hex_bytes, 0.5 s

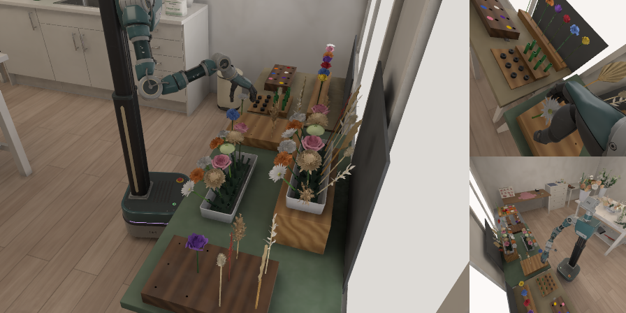R 52 761 1514, -1 100 3, 97 0 24, 78, tips 14 0 124, 21 93 125, 4 93 125, -13 94 121, -28 95 107. Base. Camera 893, 1 59 81, 100 -3 0

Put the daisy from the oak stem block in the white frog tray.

8008008008008008008678098E08018007138028007198018007168047FE74D816800800800
